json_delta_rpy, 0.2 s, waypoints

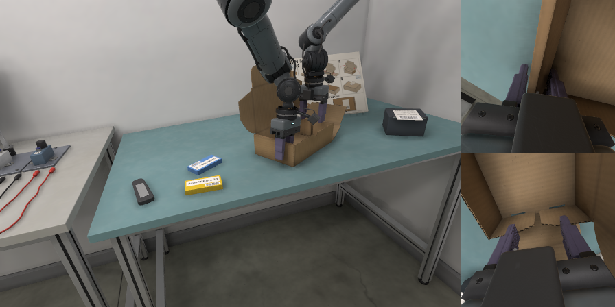R 379 -115 85, 1 0 -100, 100 -1 1, 68. L 338 124 32, 0 14 -99, 0 -99 -14, 33. Base. Camera -117 733 408, 69 -58 -43, -68 -73 -10

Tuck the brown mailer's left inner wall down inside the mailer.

{"right": {"position": {"x": -2.1, "y": 0.1, "z": -4.9}, "rotation": {"roll": 0.0, "pitch": 0.2, "yaw": 0.0}}, "left": {"position": {"x": -1.0, "y": 2.0, "z": -0.4}, "rotation": {"roll": 0.3, "pitch": 0.0, "yaw": 0.0}, "grip": 0.01}, "base": {"forward": 0.0, "left": 0.1, "turn_left": 0.0}}
